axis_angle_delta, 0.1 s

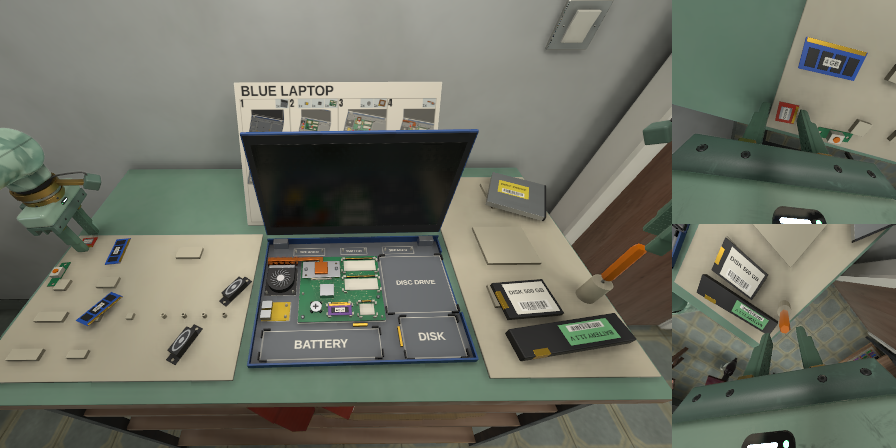R 423 -473 181, 0 -1 -100, 84 -55 0, 34. L 569 535 18, 0 0 -100, -99 -10 0, 39. Base. Head -1 47. Camera 152 -1 508, 68 -1 -74, -1 -100 0

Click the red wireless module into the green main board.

right position: 0.0 0.0 0.0
left position: 0.0 0.0 -0.2; rotation: 0.71 -0.39 0.59 0.1
base: 0.0 0.0 0.0
head: -0.1 0.1
